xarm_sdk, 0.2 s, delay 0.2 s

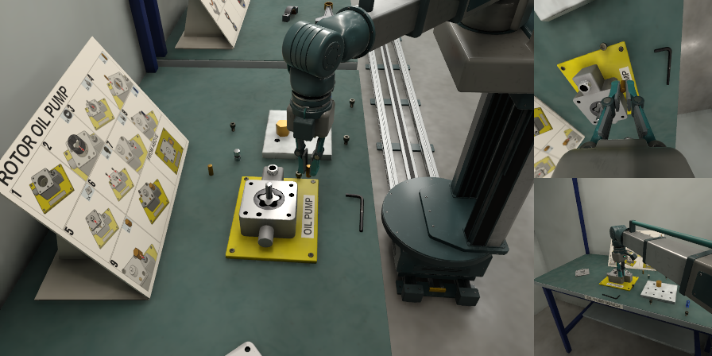R 505 579 953, 0 -1 -100, -97 26 0, 9. Base. Camera 502 1197 1477, 10 -74 -67, -99 -10 -3
arm.set_servo_cartesian([505.0, 579.4, 953.4, 180.0, -0.3, -104.9])
arm.set_gripper_position(78)
base.move(0.0, 0.0, 0.0)

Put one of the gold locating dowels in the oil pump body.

arm.set_servo_cartesian([534.4, 626.6, 955.3, 180.0, -0.1, -104.8])
arm.set_gripper_position(0)
base.move(0.0, -0.3, 0.0)
